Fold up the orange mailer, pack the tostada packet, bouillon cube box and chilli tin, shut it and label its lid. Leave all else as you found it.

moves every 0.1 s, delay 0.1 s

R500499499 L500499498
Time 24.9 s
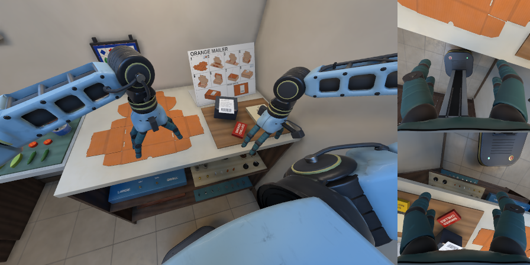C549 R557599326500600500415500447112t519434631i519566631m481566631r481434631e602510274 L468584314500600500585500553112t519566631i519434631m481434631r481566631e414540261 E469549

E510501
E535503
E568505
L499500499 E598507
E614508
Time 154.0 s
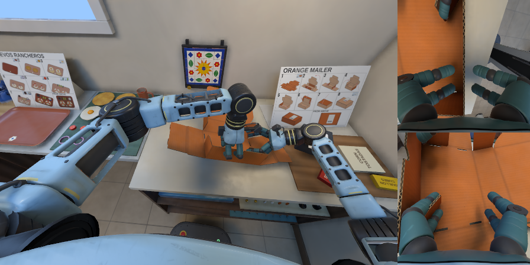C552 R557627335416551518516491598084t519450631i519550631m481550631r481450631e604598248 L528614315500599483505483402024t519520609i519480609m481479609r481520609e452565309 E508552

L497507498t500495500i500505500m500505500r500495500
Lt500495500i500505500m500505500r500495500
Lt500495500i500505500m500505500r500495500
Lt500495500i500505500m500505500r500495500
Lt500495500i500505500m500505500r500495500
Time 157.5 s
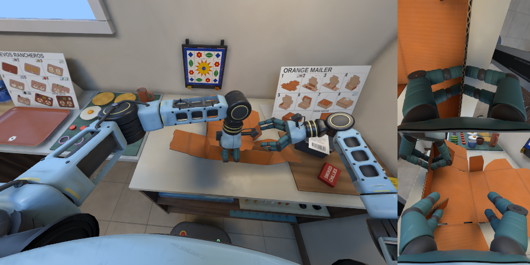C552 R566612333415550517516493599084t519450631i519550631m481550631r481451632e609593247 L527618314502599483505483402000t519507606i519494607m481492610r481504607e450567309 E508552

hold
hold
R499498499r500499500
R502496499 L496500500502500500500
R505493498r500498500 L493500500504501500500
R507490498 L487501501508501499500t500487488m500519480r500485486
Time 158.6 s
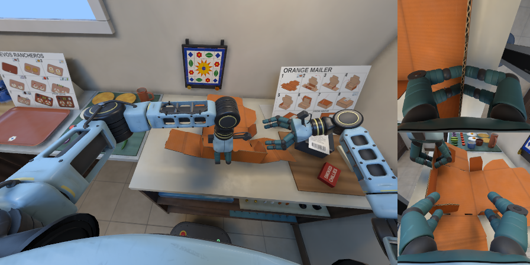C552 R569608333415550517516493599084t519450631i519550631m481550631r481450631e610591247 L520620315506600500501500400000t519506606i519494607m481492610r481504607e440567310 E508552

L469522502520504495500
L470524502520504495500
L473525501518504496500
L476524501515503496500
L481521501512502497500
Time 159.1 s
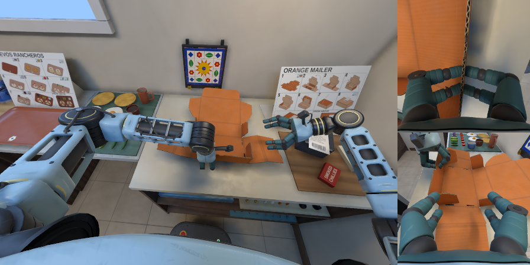C552 R569608333415550517516493599084t519450631i519550631m481550631r481450631e611591247 L509629317514596526496527404000t519506606i519494607m481492610r481504607e425570306 E508552

L485517500509502498500e485503494
L491512499e492501497
L495507499
L498504499
hold
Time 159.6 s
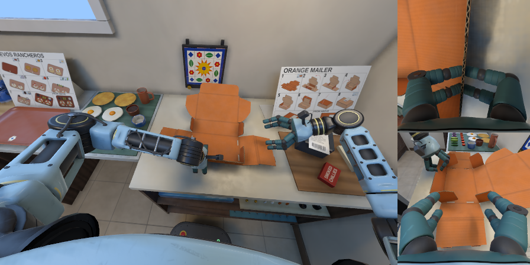C552 R569608333415550517516493599084t519450631i519550631m481550631r481450631e611591247 L503636318518591537495538408000t519506606i519494607m481492610r481504607e419571304 E508552

Lt500487488i500517483m500519481r500485487
hold
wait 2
Lt500490491i500514488m500515487r500488490
Lt500496497i500505496m500506496r500496497
Lt500501500i500499500m500499500r500501500
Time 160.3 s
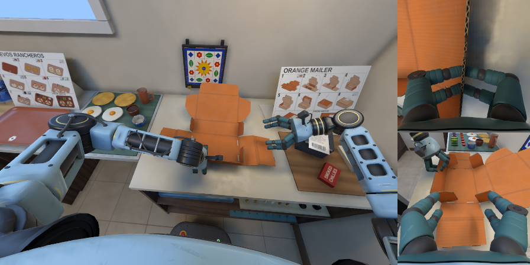C552 R569608333415550517516493599084t519450631i519550631m481550631r481450631e611591247 L503636318518591537495538408000t519506606i519494607m481492610r481505608e419572304 E508552

L499499499t500503500i500497500m500497500r500503500
Lt500505500i500496500m500495499r500505500
Lt500515502i500483501m500483498r500519500
Lt500521506i500478504m500480501r500523503
Lt500515505i500483504m500485502r500517503
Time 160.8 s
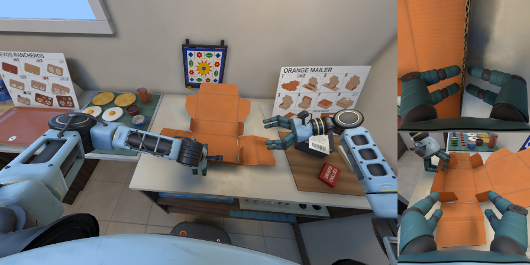C552 R569608333415550517516493599084t519450631i519550631m481550631r481450631e611591247 L503636318518591537495538408017t519517608i519484608m481482610r481516609e419571304 E508552

Li500492503m500493502r500508503
Li500498502
Lt500501501m500499501
hold
L499499499
L499497499
L498494498
L497488497
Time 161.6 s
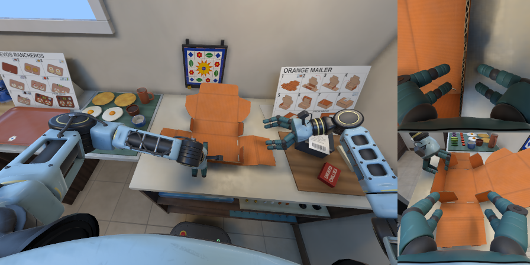C552 R569608333415550517516493599084t519450631i519550631m481550631r481450631e611591247 L503636318518591537495538408041t519529613i519472613m481471613r481528612e419571304 E508552

R498500499t500496500i500503500m500503500r500497500 L497481496
R497504500499501499500 L497471497500504501500
R495509500498502497500t500497500 L498464500500510503500
R493516502497503495500 L501466507499525508500
R491523503496504494500 L504474516498540514500
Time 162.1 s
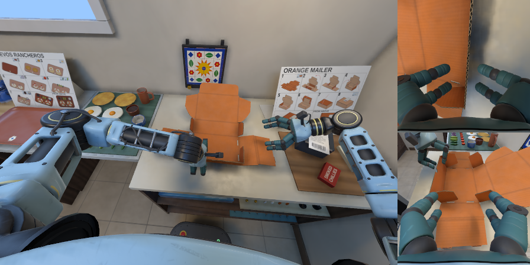C552 R569609333416551517516494598089t519447631i519552631m481552631r481447631e610591247 L503627317518592536491538408041t519529613i519472613m481471613r481528612e417568304 E508552

R489527504495505493500 L507482523498552518500e510472509
R489528504495505493500 L509488528497557519500e517475510
R491523503495504493500 L510496531495560519500e523482510
R493517502497503495500 L510504532493560518500e531489510
R495510501498502497500 L509515532491561517500
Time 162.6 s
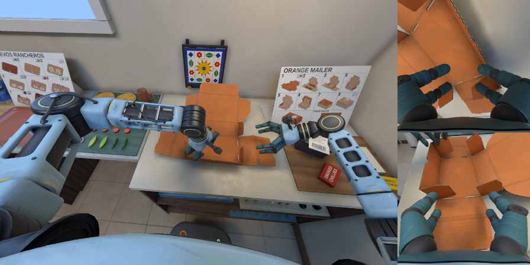C552 R565619334421558518521498598090t519447631i519553631m481552631r481447631e609593248 L505621325516596523435527429041t519529613i519472613m481471613r481528612e421558308 E508552

L508523531491559516500
L506531526492551512500
L504536520494541509500
L501536512497528505500
L499533506499517503500
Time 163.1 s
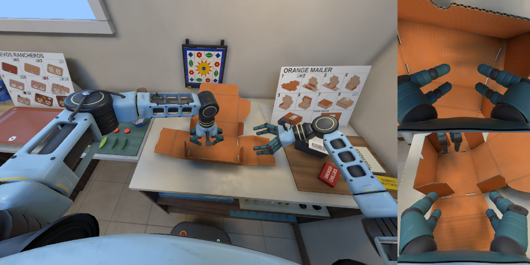C552 R564623335423561518523500597090t519447631i519553631m481552631r481447631e608593248 L508630337502600501400502502041t519529613i519472613m481471613r481528612e436560310 E508552

L499530502
L499527500
L499522499
L499517499
L499513499e504504499
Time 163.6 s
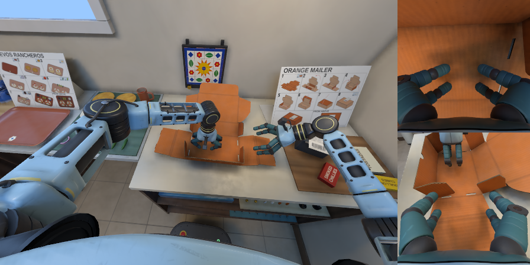C552 R564623335423561518523500597090t519447631i519553631m481552631r481447631e608593248 L508641339500600499401500516041t519529613i519472613m481471613r481528612e441566310 E508552

L498511499
L498509499
L498509499500500500500
hold
Lr500501501
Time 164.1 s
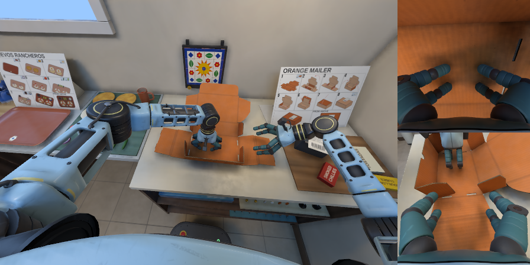C552 R564623336423561519523500597090t519447631i519553631m481552631r481447631e608594249 L509644340500600500401500517040t519528612i519472612m481472612r481528612e442566310 E508552

Li500499501
hold
hold
hold
Lt500501501
R499500501 Lm500499501
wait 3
R491500530492503509500t500489500i500511500m500512500r500489500 L498511499i500498502r500502502
R482501555484506518500 L498512499m500498502
R474507558483509519500 Lt500502502
R470514541487512513500i500504500
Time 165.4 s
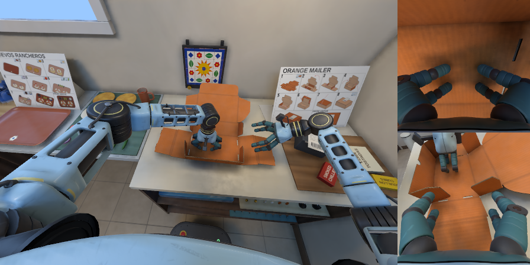C552 R563623343419556517526508596106t519438631i519560631m481561631r481439631e603594258 L509644341500600500401500517040t519528612i519472612m481472612r481528612e442567311 E508552

R468513522490511506500
R469508510492507503500
R476505503491504503500
R485503497490501504500
R496498490489495504500 Lr500503502
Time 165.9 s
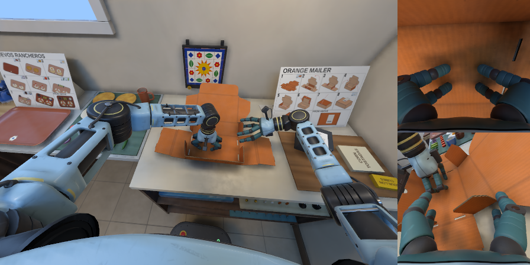C552 R552626353414548518533526590112t519436631i519564631m481564631r481436631e593595268 L509644340500600500401500517040t519528612i519472612m481472612r481528612e442567311 E508552

R503491484489487503500 Li500497502
R508488480493480502500
R510490477498476500500i500496501
R511494476502474500500i500494502 Lm500497502
R510497475504474499500i500493502 Li500497503r500503503
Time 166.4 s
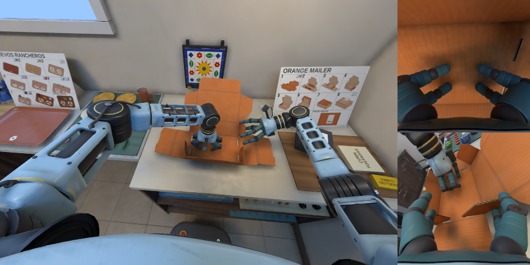C552 R552623347411546498517538591112t519436631i519569629m481564631r481436631e592591273 L509644340500600500401500517040t519528612i519472612m481472612r481528612e442566311 E508552

R506500475505481500500i500494502 Lt500503503
R502502474505488500500i500495502m500499500 Lm500497503
R499505475505495500500e516513476
R498507477505499500500 Lr500504503
R495507481505504500500m500497501
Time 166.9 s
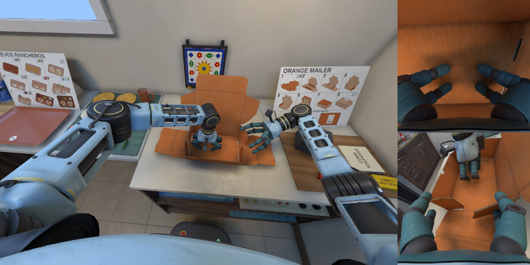C552 R554623337414547481496531595111t519436631i519563631m481566630r481436631e594590272 L509644340500600500401500517040t519528612i519472612m481472612r481528612e443566311 E508552

R492506486504510500500m500496502
R491505489504513500500i500501500m500495502 L497513499i500496502
R491505492505514500500m500494502
R493507495508510500500 Lt500503502m500496502
R496508497510506500500i500501499m500492503
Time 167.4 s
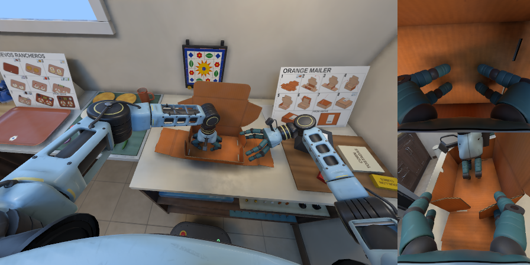C552 R552625331413549492505524597110t519436631i519562632m481568630r481436631e601597258 L509644340500600500401500517040t519528613i519472613m481472613r481528613e442566311 E508552

R497508500512502500500i500502499m500492503
R498508503512501499500t500505500i500497499m500489502r500506500
R498507505509501499500t500512500i500489499m500485501r500513500 Li500495503
R499505507506501500500t500512500
R499503507503500500500t500503501i500496501m500493502r500506501
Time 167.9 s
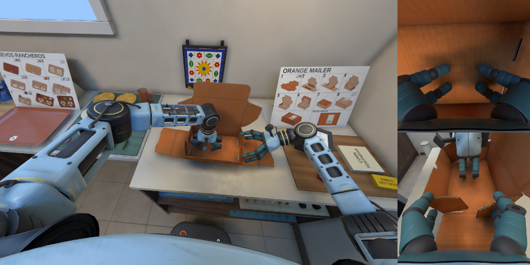C552 R551628331414550507512507599102t519441631i519558632m481562631r481441631e602599252 L509644340500600500401500517040t519528613i519472612m481472612r481528613e442567311 E508552

R499503508502500500500t499511501i500483501m500481502r500517501
R499503508502500499500t499519501i500472500m500470501r500528500 Lt500504502r500505502
R498504508503500499500t499522500i500471498m500468499r500529498
R498504507i500481498m500477498r500518498
R498503506504500500500t500501500i500499500m500497499r500500499 Lm500495503
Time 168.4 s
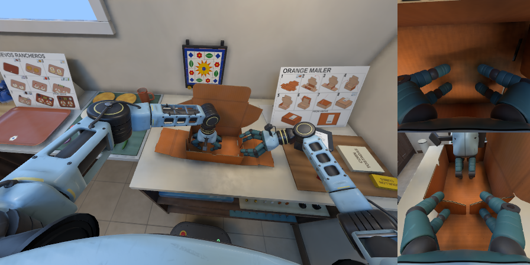C552 R551629334414550509512503599054t519461632i519532632m481534633r481469632e601599253 L509644340500600500401500517040t519528612i519472612m481472612r481528612e442567311 E508552

R495504507506501499500t500493500i500511501m500509500r500489501 Lr500505503
R492505508508501499500t500491500i500516501m500515501r500485501 Lt500504503
R492506507507501499500t499492499i500518501m500514500r500486501 Li500494503
R495507505t499493499i500518500m500513500r500488500
R498507504501500499500t499493499i500517500m500513500r500490500
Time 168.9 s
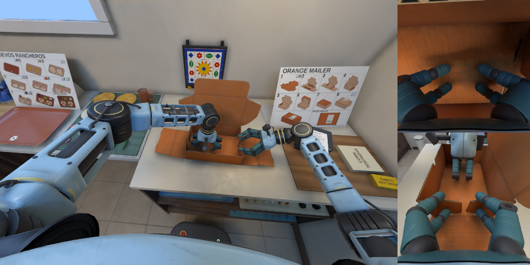C552 R549629336414549513512494599055t519459632i519530631m481533632r481463632e600600254 L509644341500600500401500517040t519528612i519472612m481472613r481528612e443567311 E508552

Rt499494500i500515500m500513500r500491500
Rt499494500i500514500m500513500r500492500 Lt500505503r500506503
R500509503i500513500
Rm500513500r500493499
hold
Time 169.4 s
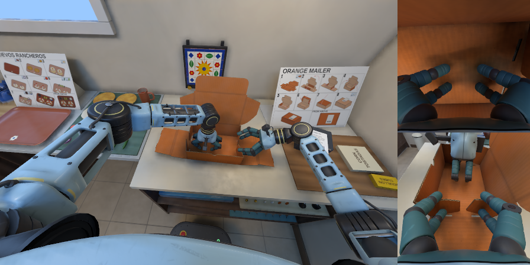C552 R548628337414550514511492599067t520454632i519537632m481537631r481457632e600600254 L509644341500600500401500517040t519528612i519472613m481472613r481528613e443567312 E508552

Rt499496499i500511499 L498511499
Ri500511499r500495500 L496502499499498500500t500506503
L495491500499495500500
Rt499496500 L495477501
L494463504t500502501i500498501m500499501r500502501
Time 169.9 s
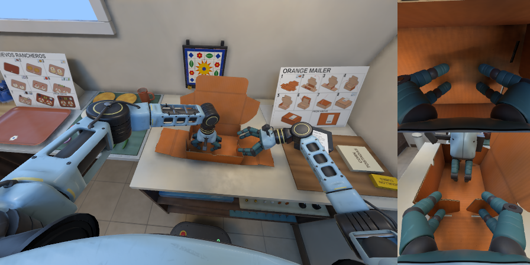C552 R548628337414550514511491599070t520454631i519539632m481538631r481455631e600600253 L508644340500600500401500515046t519531615i519469615m481469614r481531615e442566311 E508552

Rm500512500r500496500 L489450505t500496498i500506498m500506498r500494498
L478445507t500491496i500513495m500512495r500487495e473470502
L458456509t500498499i500504499m500503499r500496499
L443476510t500495498i500507497m500507497r500493497
L446505509t500502500i500495500m500496500r500505500
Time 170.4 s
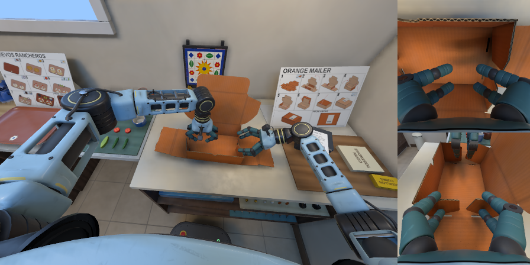C552 R548628337414550514511491599071t520452631i519540632m481538631r481454632e600600253 L501626342501600500401501512034t519526613i519476613m481476612r481524613e432558312 E508552

L460528506m500496500
L478538504t500503500
L492536502500500501500
L506526501r500501500
L516515500e516506504
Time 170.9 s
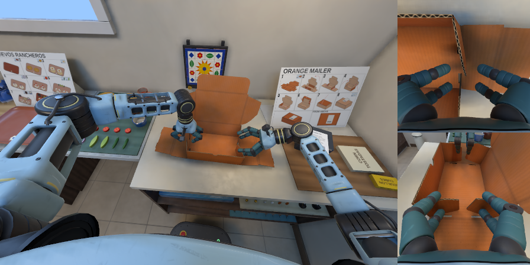C552 R549628337414550514511491599072t520452632i519540632m481538631r481454632e601600253 L487633344500600500401500512040t519528613i519472612m481472613r481528613e422560309 E508552

L525508498e520502505
L530503498e525502506
L532502497e525501505
L530501497
L525501498
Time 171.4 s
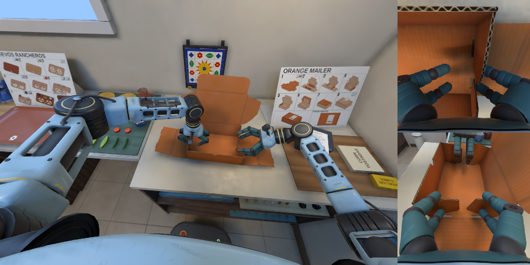C552 R548628337414550514511491599072t520452632i519540632m481538631r481454632e600600253 L495636343500600500401500512041t519528613i519472612m481472613r481528613e430562311 E508552

L519501499
L512501500
L505500501
L495497502
L486492503
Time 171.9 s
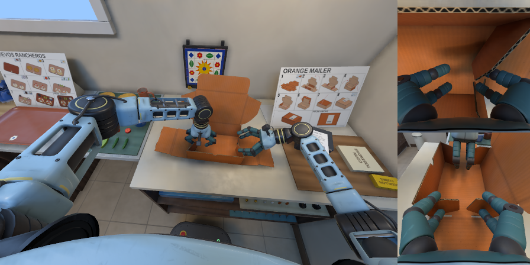C552 R548628337414550514511491599072t520452632i519540632m481538631r481454632e600600253 L502637342500600500401500512041t519528613i519472612m481472613r481528613e435563312 E508552

L477482505
L470471506
L462460507499500497500
L454455507498500492500
L446462506497500483500e431488473
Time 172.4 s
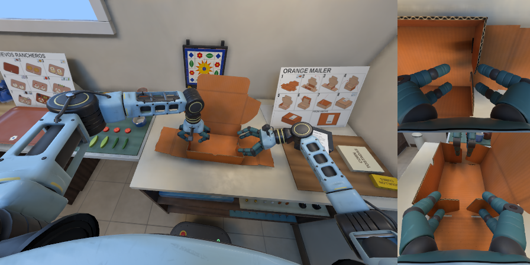C552 R548628337414550514511491599072t520452632i519540632m481538631r481454632e600600253 L493628343501600501401501512041t519528613i519472612m481472613r481528613e425558310 E508552

L439474505496500475500e424496461
L430492505495500468500e422506448
L425508506494500464500e430514441
L429525507495500466500e449517449
L440537508497499470500
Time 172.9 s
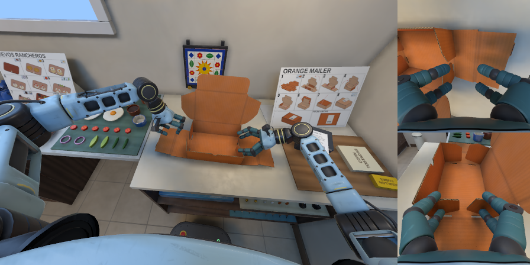C552 R549628337414550514511491599072t520452632i519541632m481538631r481454632e601600253 L470619344535594495407535512041t519528613i519472612m481472613r481528613e397558295 E508552

L460544507498499479500
L479544505499499487500
L492537503
L499528501
L500517502
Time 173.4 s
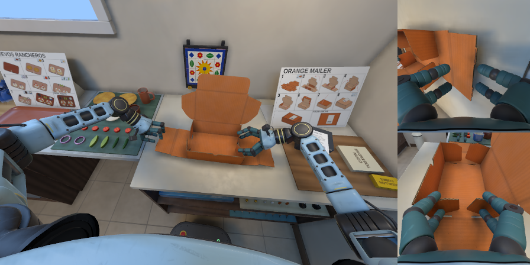C552 R549628337415550514511491599073t520452632i519541632m481539631r481454632e601600253 L454634345561579492421561510041t519528613i519472612m481472613r481528613e390565285 E508552

L501509501500500500500
hold
hold
hold
hold
hold
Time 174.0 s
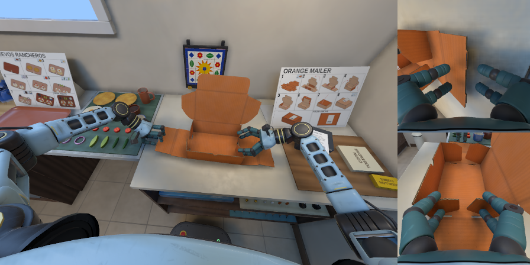C552 R549628337415550514511491599073t520452632i519541632m481539631r481454632e601600253 L454638345561579493422562510041t519528613i519472612m481472613r481528613e391567286 E508552

L503501503
L504501504
L504501504
hold
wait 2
L502488503497497500500t500510510i500488512m500488512r500512512
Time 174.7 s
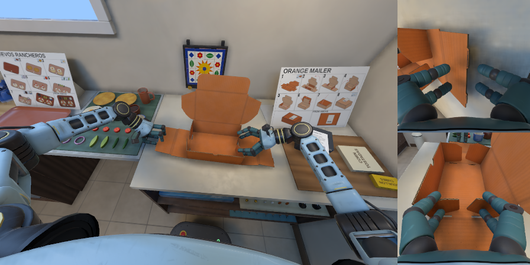C552 R549628337415550514511491599073t520452632i519541632m481539631r481454632e601600253 L454638346561579493422562510041t519528613i519472612m481472613r481528613e391567286 E508552

L504473504494492501500t500520517i500480518m500480518r500520518
L509458505485481502500t500520516
L517451505475469503500i500487509m500487509r500513509e497480502
L526459504465458501500t500505503
L533473501458452498500
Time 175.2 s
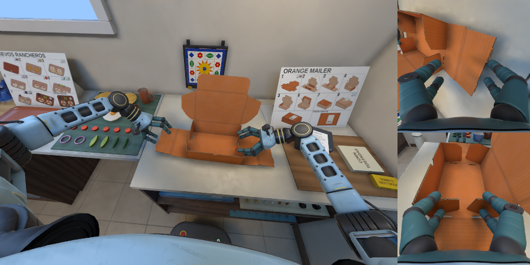C552 R549628337415550514511491599073t520452632i519541632m481539631r481454632e601600253 L457625347561579493422559480083t519550631i519451630m481451630r481549630e390563286 E508552

L539490500452448494500
L542503499449448492500i500499500
L544513494447450491500e511509510
L544518490449456490500
L542519491462470489500
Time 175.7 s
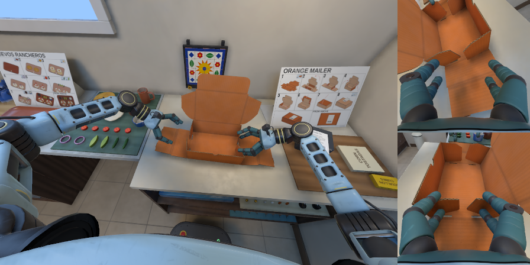C552 R549628337415550514511491599073t520452632i519541632m481539631r481454632e601600253 L473622346574567490467523408086t519551631i519449631m481449631r481551631e393563290 E508552

L540518495478483488500
L537513498490493490500
L535509499t500506500i500494500m500494500r500507500
L535504498t500514500i500485500m500486500r500514500
L536502497500500500500i500483499
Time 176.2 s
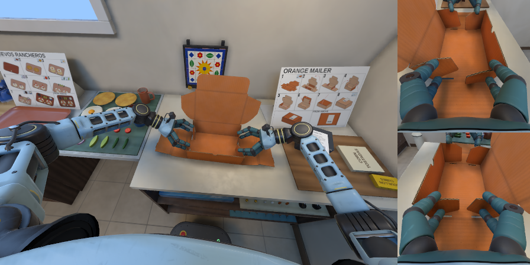C552 R549628337415550514511491599073t520452632i519541632m481539631r481454632e601600253 L488627343584554490488500401092t519554631i519446631m481447632r481554631e398569293 E508552

L537501497500500503500i500485498r500511499
L537502496501500505500i500491498r500507499
L535502496501499507500r500506499e517491515
L531502497501499507500r500505499e517489515
L523502498501500506500i500504501r500505498
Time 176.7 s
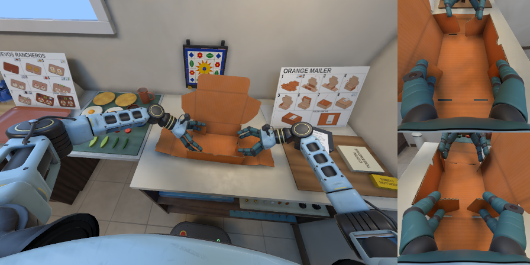C552 R549628337415550514511491599073t520452632i519541632m481539631r481453632e601600253 L502627342581558490488500401112t519565631i519429629m481436632r481564632e405570298 E508552

L516503499i500506501m500499499
Li500505501
Li500503501m500498499
Lr500506497
hold
